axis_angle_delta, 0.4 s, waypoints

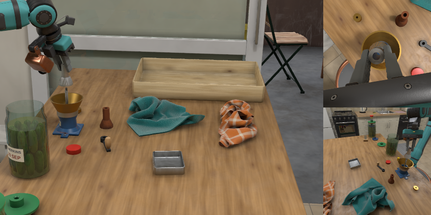R 289 241 228, 11 41 -91, 97 -25 1, 23. Camera 1017 -1317 767, -23 90 -37, 97 25 1

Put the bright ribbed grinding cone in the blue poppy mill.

position: 0.1 0.0 -4.8; rotation: 0.20 0.83 0.52 0.5; gripper: 0.0
